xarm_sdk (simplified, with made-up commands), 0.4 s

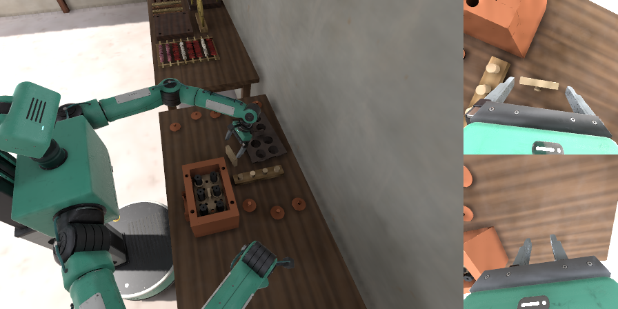R 504 -489 926, 0 1 -100, -18 -98 -1, 40. L 669 57 844, -43 -4 -90, -7 100 -1, 110. Base. Camera 393 -575 1788, 22 52 -83, 92 -39 0
right.set_servo_cartesian([504.0, -489.4, 925.9, -179.7, 0.1, -10.2])
right.set_gripper_position(310)
left.set_servo_cartesian([669.4, 57.4, 843.7, -179.5, -25.6, -176.2])
left.set_gripper_position(847)
base.move(0.0, 0.0, 0.0)

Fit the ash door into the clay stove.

right.set_servo_cartesian([504.3, -489.6, 925.7, -179.7, 0.1, -10.2])
left.set_servo_cartesian([669.0, 56.4, 827.4, -180.1, -25.5, -176.4])
left.set_gripper_position(850)
base.move(0.0, -0.1, 0.0)
